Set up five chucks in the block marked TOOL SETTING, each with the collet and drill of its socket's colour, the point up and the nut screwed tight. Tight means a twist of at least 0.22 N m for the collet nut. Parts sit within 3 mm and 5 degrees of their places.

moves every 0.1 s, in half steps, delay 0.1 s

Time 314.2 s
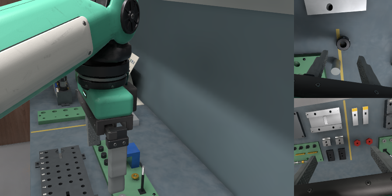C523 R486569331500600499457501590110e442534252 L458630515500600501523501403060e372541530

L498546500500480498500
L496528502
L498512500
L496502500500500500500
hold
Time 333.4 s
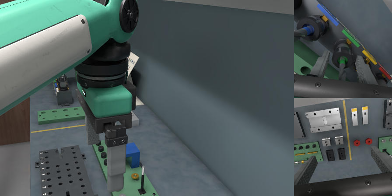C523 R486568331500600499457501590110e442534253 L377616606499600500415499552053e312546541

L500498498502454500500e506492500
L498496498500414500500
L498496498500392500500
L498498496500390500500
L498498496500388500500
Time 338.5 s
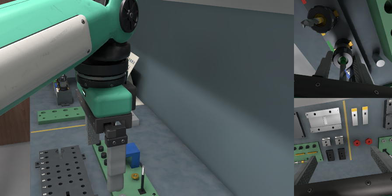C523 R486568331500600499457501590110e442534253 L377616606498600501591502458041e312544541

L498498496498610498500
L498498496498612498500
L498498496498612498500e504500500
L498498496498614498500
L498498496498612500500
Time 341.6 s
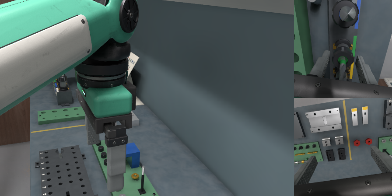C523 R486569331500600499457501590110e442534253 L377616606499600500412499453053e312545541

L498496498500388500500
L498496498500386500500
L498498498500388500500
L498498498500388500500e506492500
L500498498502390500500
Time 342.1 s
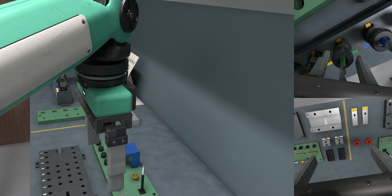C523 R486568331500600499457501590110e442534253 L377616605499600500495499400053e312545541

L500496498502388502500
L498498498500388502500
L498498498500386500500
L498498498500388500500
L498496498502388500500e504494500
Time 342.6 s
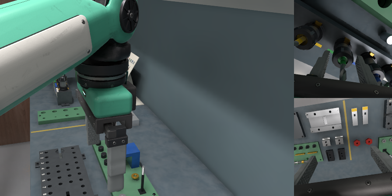C523 R486569331500600499457501590110e442534253 L377616605499600500583501444053e312545541

L498496498502396500500
L500496498500432500500
hold
L500498498500496500500
hold
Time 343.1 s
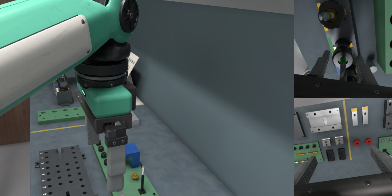C523 R486568331500600499457501590110e442534253 L377616606499600500600501502053e312544541

hold
L498496498500500500460
L498496500500500500460
L498498500500500500460
L498498500500508500490
L498498500500542500490
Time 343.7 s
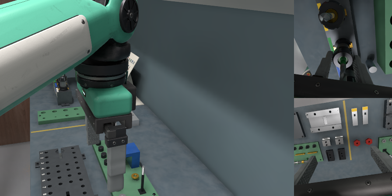C523 R486568331500600499457501590110e442534253 L377616606499600500600501501041e312544541

L498498500500578500490
L498498498500598500500
L498498498500602498500
L498498500500600498500e506494500
L498498500500600498500
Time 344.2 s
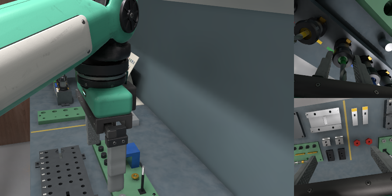C523 R486568331500600499457501590110e442534253 L377616606499600500568501426041e312545541

L498498498500600498500
L498498498500600498500
L498498498500600500500
L498498498500600500500
L498498498500600498500
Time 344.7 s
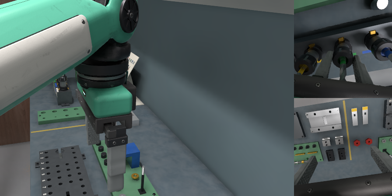C523 R486569331500600499457501590110e442534253 L377616606499600500492500400041e312545541

L498498498500600498500e506498502
L498498500498600500500
L498498500500596500500
L498498498500572500500
L498498498500546500500
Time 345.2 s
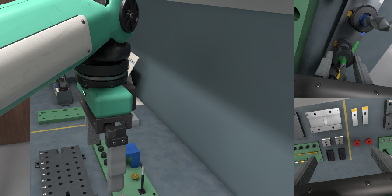C523 R486569331500600499457501590110e442534253 L377616606499600500415499447041e312546541

L498498500500534500500
L498498500500532500500
L498498500500524500500
L498498500500516500500
L498498500500512500500
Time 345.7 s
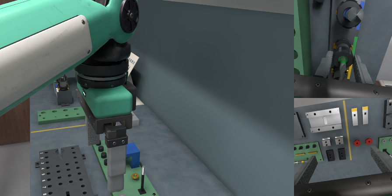C523 R486569331500600499457501590110e442534253 L377616606499600500405499467041e312546541

L498498498500498500500
hold
L498498498
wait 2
L498498498500500500529
hold
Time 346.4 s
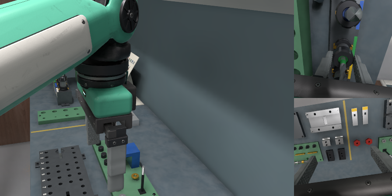C523 R486569331500600499457501590110e442534253 L377616606499600500406499467041e312546541

hold
hold
L500494498
L500482498
L498464498
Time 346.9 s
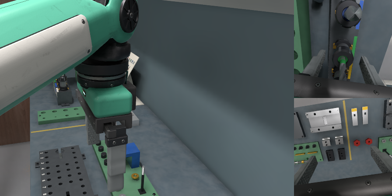C523 R486568331500600499457501590110e442534253 L377616606499600499406499467070e312546541

L498434498
L498406498
L498390496
L496390496
L486402492
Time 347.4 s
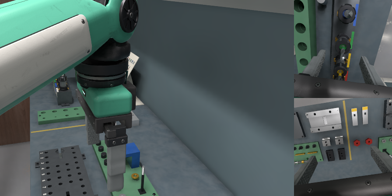C523 R486568331500600499457501590110e442534253 L377595606500600500406500467070e311541540

L472418488
L448444478
L428464470
L422484468
L430494470500500500500
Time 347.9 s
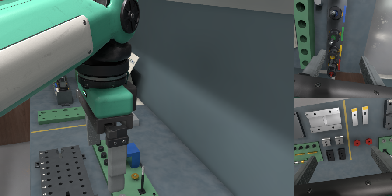C523 R486569331500600499457501590110e442534253 L366579601500600500406500467070e297543538

L452498478
L472500486
L488500492
hold
hold
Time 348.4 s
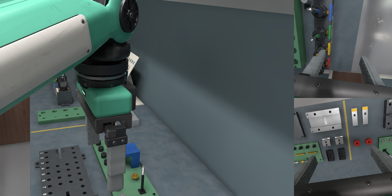C523 R486569331500600499457501590110e442534253 L357579597500600500406499467070e290547536

hold
hold
hold
hold
hold
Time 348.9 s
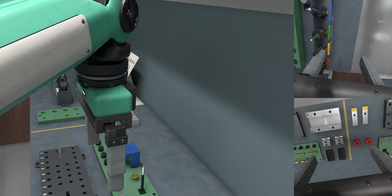C523 R486568331500600499457501590110e442534253 L357579597500600499406499467070e290547536

hold
hold
hold
hold
hold
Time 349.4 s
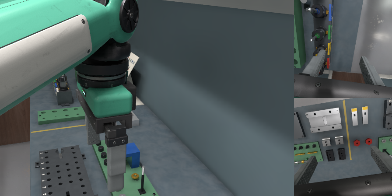C523 R486568331500600499457501590110e442534253 L357579597500600499406499467070e290547536

done
